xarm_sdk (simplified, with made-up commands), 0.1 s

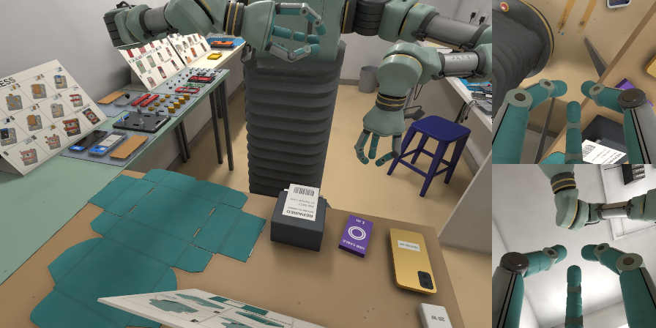R 394 99 424, -26 93 -25, -72 -1 69, 20, tips 0 -18 146, 16 9 147, -16 9 147. L 349 277 128, 0 0 -100, 51 86 0, 20, tips 0 18 147, 16 -9 147, -15 -9 147. Base. Camera 985 162 555, -74 -28 -61, -33 94 -4
right.set_servo_cartesian([394.3, 99.1, 423.7, 109.9, 42.5, -150.9])
right.set_gripper_position(122)
right.move_thumb(0.0, -18.2, 146.4)
right.move_index(15.7, 9.4, 146.9)
right.move_middle(-15.7, 9.3, 146.9)
left.set_servo_cartesian([349.4, 276.7, 127.7, -179.8, 0.0, 149.6])
left.set_gripper_position(119)
left.move_thumb(0.0, 18.1, 146.9)
left.move_index(15.7, -8.8, 147.0)
left.move_middle(-15.3, -9.3, 146.7)
base.move(0.0, 0.0, 0.0)

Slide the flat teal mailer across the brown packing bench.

right.set_servo_cartesian([422.2, 99.6, 457.1, 91.9, 50.0, -171.5])
right.move_thumb(0.0, -17.8, 145.7)
right.move_index(15.5, 8.7, 147.0)
right.move_middle(-15.5, 8.7, 147.0)
left.set_servo_cartesian([349.5, 276.9, 127.3, -179.9, 0.0, 149.6])
left.set_gripper_position(117)
left.move_index(15.4, -9.0, 147.2)
left.move_middle(-15.1, -8.9, 147.2)
